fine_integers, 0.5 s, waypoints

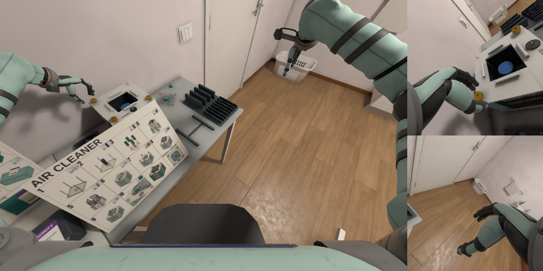R 620 -322 325, -3 0 -100, 84 -54 -3, 69, tips 12 -2 104, 18 80 105, 3 80 105. L 561 482 234, 0 1 -100, -97 25 0, 38, tips 13 -14 104, 18 -65 105, 3 -65 105. Base. Head 0 52. Camera 103 0 620, 57 0 -82, 0 -100 0
62004,-32182,32513,-27411,-14952,437,6855,1211,-152,10404,1793,7970,10531,327,7956,10530,56142,48176,23375,-19155,24810,35,3844,1291,-1389,10423,1818,-6496,10493,298,-6489,10477,0,0,0,-8,8994

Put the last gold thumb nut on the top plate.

61969,-32115,32555,-27409,-14951,445,6862,1220,-201,10423,1796,8038,10531,326,8021,10527,47287,44535,21402,-13756,28304,-51,3840,1305,-1395,10425,1821,-6494,10490,300,-6487,10475,17,-1,-1,-12,8975
